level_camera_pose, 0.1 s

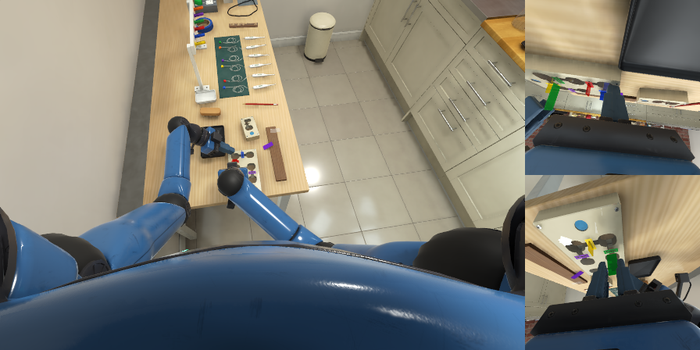R -103 738 360, -8 83 55, -99 -1 -12, 19. L -131 773 476, 70 72 2, -3 0 100, 0. Camera 821, 0 90 43, 100 0 0
R474684340492583555401499488019 L467693369570572502497500600000

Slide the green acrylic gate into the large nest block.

R474685340492583555401499488013 L467694369569572502497500600000
